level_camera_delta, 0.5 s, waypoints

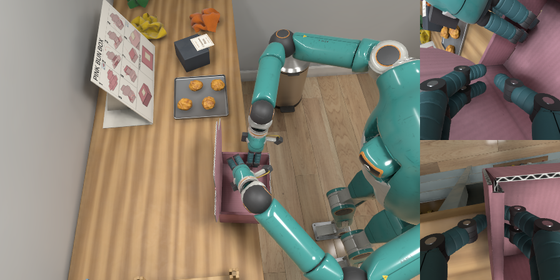R 83 1084 616, -9 99 -10, -6 -11 -99, 5, tips 0 -10 143, 12 12 146, -12 12 146. L 27 994 542, -19 63 75, 36 76 -54, 8, tips 0 14 146, 12 -12 147, -12 -12 146. Base. Camera 1115, -5 84 54, 100 5 0

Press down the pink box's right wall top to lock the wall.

R500501500504500500495t500504499i500495498m500494498 L493508562505533520499t500500500i500500500m500500500
